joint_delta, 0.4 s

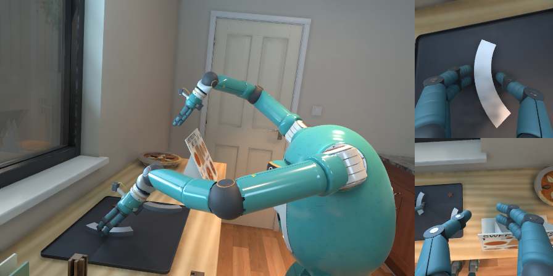R joints 126 75 -90 98 -88 75 -39, 577 -244 336, 54 -2 -84, -1 -100 2, 44, tips 0 -31 146, 12 30 147, -12 30 146. L joints 77 42 -63 73 -134 64 -47, 693 174 25, 58 3 -81, -15 -98 -15, 43, tips 0 30 145, 12 -30 146, -12 -30 147. Torso joints 468. Base. Camera 346 1014 496, 7 -98 -17, -99 -9 10

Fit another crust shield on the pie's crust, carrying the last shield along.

R500500500500500500500499t500500500i500500500m500500500 L502500500500501502499485t500490501i500511500m500511500 B500500500
